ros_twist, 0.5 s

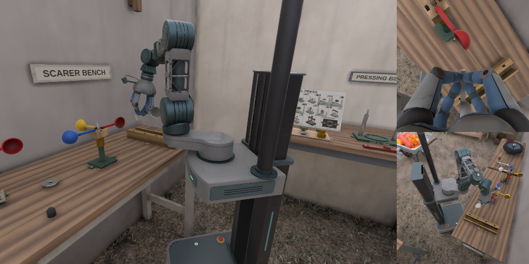R 357 -305 207, 23 3 -97, -53 -83 -15, 13, tips 0 -15 154, 14 0 154, 0 17 156, -18 0 156. Base. Camera 311 680 444, -24 -91 -33, -97 24 4

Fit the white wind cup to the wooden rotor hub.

twist: {linear: {x: 0.135, y: 0.134, z: 0.050}, angular: {x: -0.03, y: -0.07, z: -0.72}}
gripper: {position: 0.000}
thumb: {thumb_x: 0.000, thumb_y: 0.000, thumb_z: 0.000}
index: {index_x: 0.000, index_y: 0.000, index_z: 0.000}
middle: {middle_x: 0.000, middle_y: 0.000, middle_z: 0.000}
ring: {ring_x: 0.000, ring_y: 0.000, ring_z: 0.000}
cmd_vel: {linear: {x: 0.000, y: 0.000}, angular: {z: 0.000}}
